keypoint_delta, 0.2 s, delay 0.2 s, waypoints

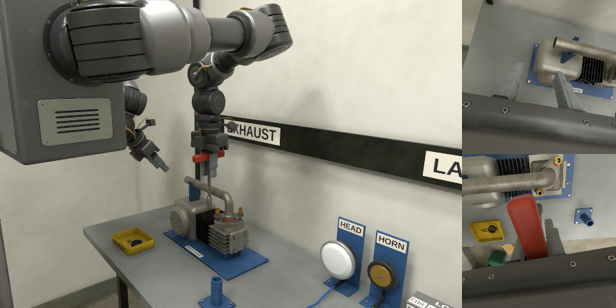R -61 271 952, 1 100 0, 75 -1 -66, 20. L -241 299 1118, 49 77 40, 64 -1 -77, 48. Camera 561, 0 22 98, 100 -1 0

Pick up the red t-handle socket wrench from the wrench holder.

R504502504514500488485500514 L498495502498500501498499500
